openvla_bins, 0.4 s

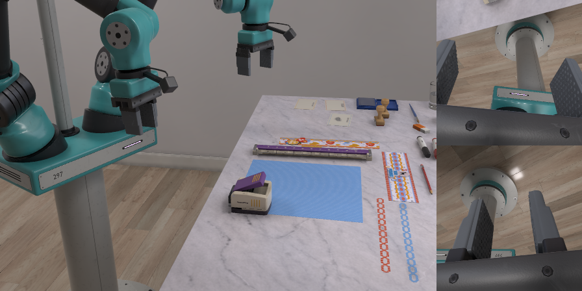R -157 -43 1040, 10 93 36, -51 35 -79, 38. L 103 -218 1404, 3 92 38, -63 31 -71, 94. Camera 1412, -3 -92 -38

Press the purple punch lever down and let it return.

188 153 169 121 107 104 1 128 128 128 128 128 128 255
